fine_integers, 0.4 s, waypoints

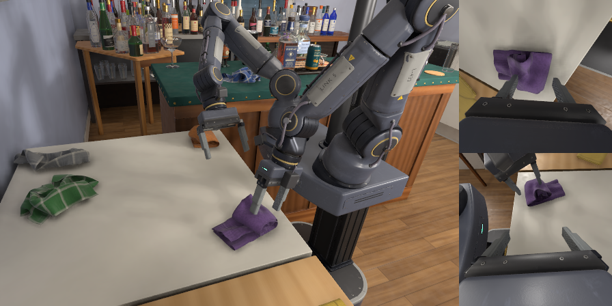R 372 5 888, -3 67 -74, 100 4 0, 110. L 348 198 825, 30 6 -95, -93 -20 -31, 72. Base. Camera 685 681 1301, -37 -79 -49, -91 40 4
37239,514,88804,-17536,-18264,-6746,11000,34787,19778,82533,-22398,18175,-2899,7210,0,0,0

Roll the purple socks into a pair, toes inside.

37235,527,88804,-17536,-18264,-6746,11000,35292,19801,81023,-22419,18134,-2940,7862,-3,1,0
